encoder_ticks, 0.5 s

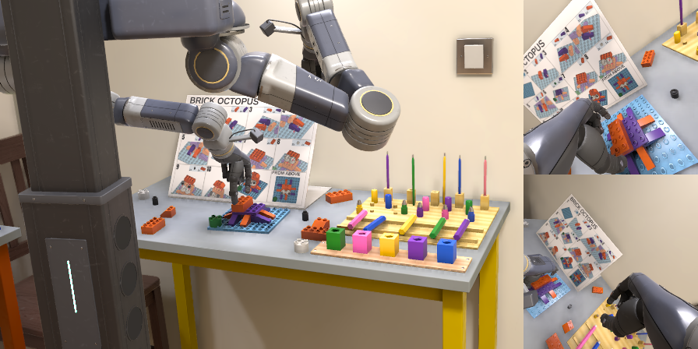R joints 83 70 -55 121 76 -94 16, 398 -319 312, 0 0 -100, 99 17 0, 9, tips 15 30 124, 15 64 126, 6 43 74, -10 40 66, -22 40 59. L joints -5 63 -95 85 26 -84 94, 429 -116 71, 0 0 -100, -100 6 0, 49, tips 15 -3 124, 15 -90 125, 6 -44 74, -10 -41 65, -22 -39 59. Torso joints 602. Base. Camera -1179 -675 600, 92 29 -27, 28 -96 -7
2991,2842,1423,3421,2911,975,2230,9,15,30,124,15,64,126,6,43,74,-10,40,66,-22,40,59,1987,2761,967,3012,2341,1091,3115,49,15,-3,124,15,-90,125,6,-44,74,-10,-41,65,-22,-39,59,602,0,0,2048

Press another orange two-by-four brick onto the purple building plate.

2990,2844,1424,3422,2913,974,2232,8,15,29,124,15,63,126,6,43,74,-10,40,66,-21,40,59,2021,2791,987,3089,2369,1035,3102,51,15,-1,124,15,-92,125,6,-44,73,-10,-40,66,-21,-39,58,601,0,0,2048
